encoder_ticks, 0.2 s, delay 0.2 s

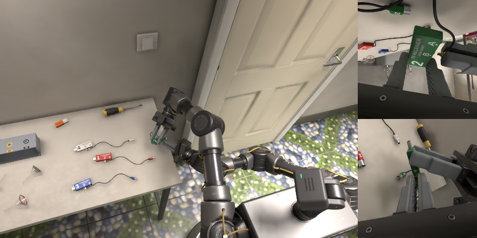R joints 53 -17 -84 86 31 -63 151, 531 287 66, 79 55 -27, 45 -22 87, 5. L joints 105 -16 141 55 53 96 -21, 554 329 75, -60 62 -51, -79 -55 27, 29. Torso joints 572. Camera -24 539 1192, 49 -26 -83, -31 -95 11
2646,1856,1092,3027,2400,1331,3764,5,3238,1861,3651,2676,2655,3144,1807,29,572

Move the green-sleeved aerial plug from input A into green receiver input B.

2641,1852,1100,3012,2389,1345,3767,0,3238,1861,3651,2676,2655,3144,1807,1,573
